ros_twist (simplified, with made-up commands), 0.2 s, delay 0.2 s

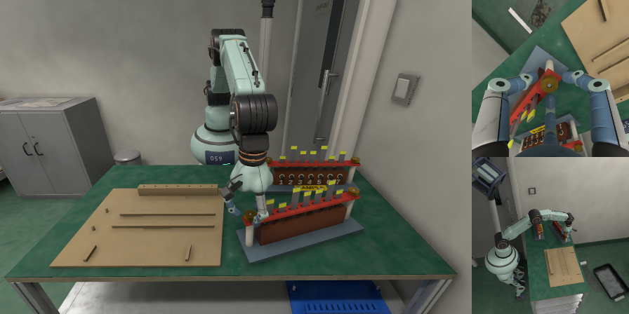R 631 107 121, 0 0 -100, -92 -40 0, 45, tips 0 -31 147, 26 15 147, -27 16 146. Base. Camera 1039 66 493, -88 1 -47, 1 100 0

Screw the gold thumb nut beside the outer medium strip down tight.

twist: {linear: {x: 0.003, y: 0.001, z: -0.004}, angular: {x: 0.00, y: 0.00, z: 0.84}}
gripper: {position: 0.035}
thumb: {thumb_x: 0.000, thumb_y: 0.000, thumb_z: 0.000}
index: {index_x: 0.000, index_y: 0.000, index_z: 0.000}
middle: {middle_x: 0.000, middle_y: 0.000, middle_z: 0.000}
cmd_vel: {linear: {x: 0.000, y: 0.000}, angular: {z: 0.00}}
